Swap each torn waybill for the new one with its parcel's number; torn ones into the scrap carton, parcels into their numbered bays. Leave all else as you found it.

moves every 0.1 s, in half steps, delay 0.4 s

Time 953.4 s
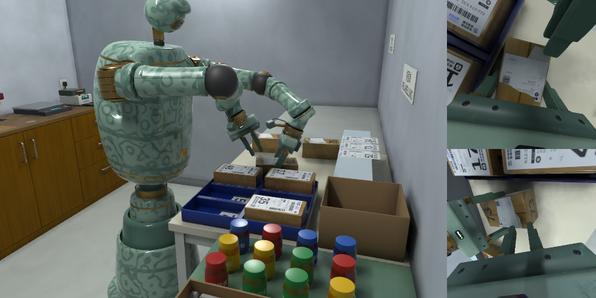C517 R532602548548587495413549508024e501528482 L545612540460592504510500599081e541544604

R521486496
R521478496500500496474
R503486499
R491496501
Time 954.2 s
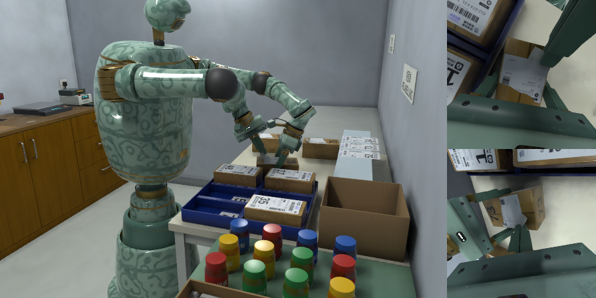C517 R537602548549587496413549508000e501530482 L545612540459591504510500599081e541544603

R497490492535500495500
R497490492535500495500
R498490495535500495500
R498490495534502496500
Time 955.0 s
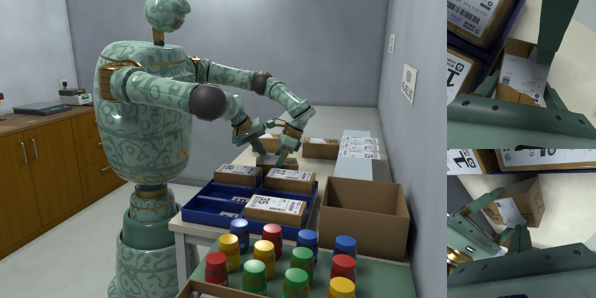C517 R537602546552582525415547525000e493539465 L544612540459591504510500600081e541544604

R497494490534502496500
R497492490532502496500
R498484488520502498500
R497476490
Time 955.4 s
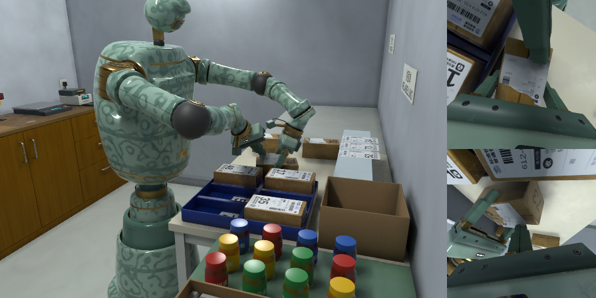C517 R536602545554571546416541536000e483548454 L544612540459591504509500600081e541544604

R499474491
R499476493
R498484495
R499492497
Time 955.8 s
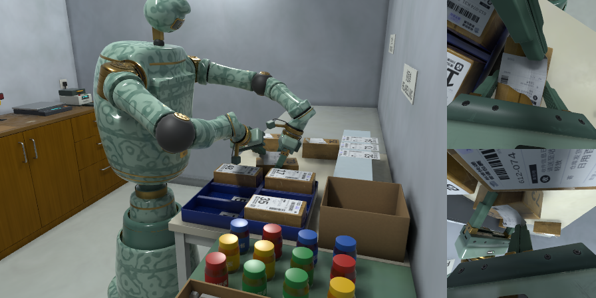C517 R536599543556560558417535544000e474554447 L545612540460591504510500600081e541545604

hold
hold
hold
L499504502500500500517
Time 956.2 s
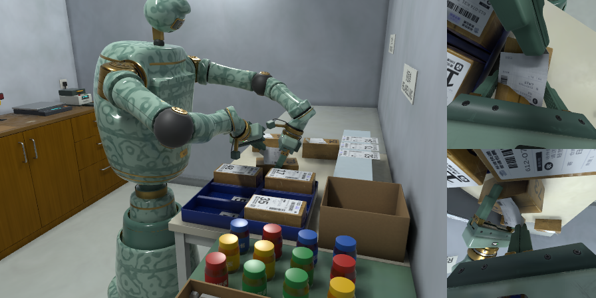C517 R536595542556560558417535544000e474550445 L545612540460591504510500600081e541545603

hold
L499500502
hold
hold
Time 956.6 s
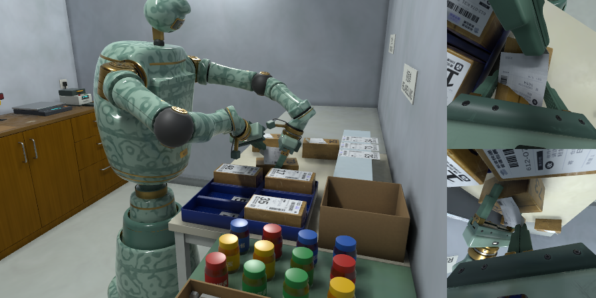C517 R536595542556560557417535544000e474550445 L545612540460591504510500600084e541545604

hold
R493490484486502498500 L507480499
R484472459460504497500e517432496 L518448499499500497500
R485462431447508498500 L526424500500494494500
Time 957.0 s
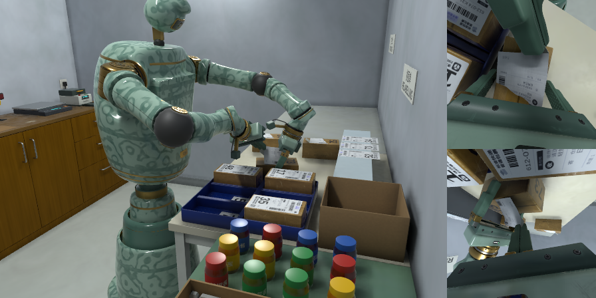C517 R536595542556560557417535544000e474550445 L545613540459591504510500600098e541545604

R498462409447510498500 L528418505503484493500e508440512
R512468397457512500500 L525430512507470492500e507440520
R523476391467512502500 L523448524513452490500
R529480391474512500500 L518464531515438489503
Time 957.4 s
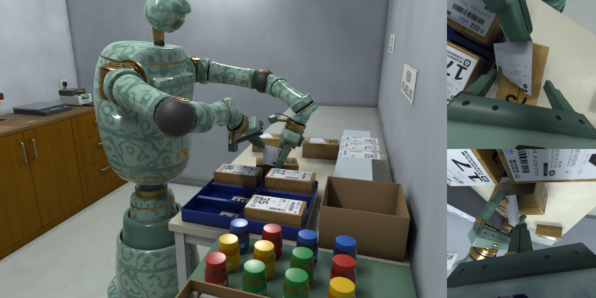C517 R534591535558568544419544538000e475544445 L547605540461592503509500600098e542542604

R534480391478514500500 L512474533516434487500
R534480391480514501500 L512478533516436487500
R533480392480512501500 L512478533515434489500
R532480394481512499500 L512480533515434491500e494454530
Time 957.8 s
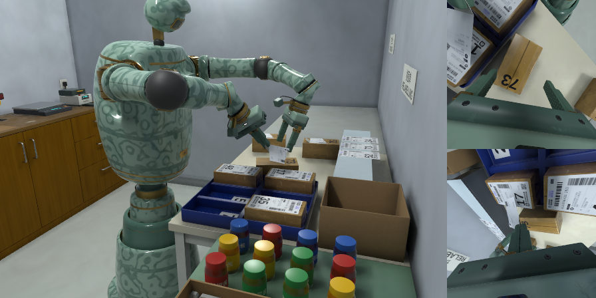C517 R538585513561578518422554530000e472528441 L553592544467594500480493598098e544530609

R533480392479512498500 L511480532515434491500
R534484395479512498500 L511482532515434491503
R539488399481512499500 L512482533514434493500
R548496409484510498500 L514484534511434494500
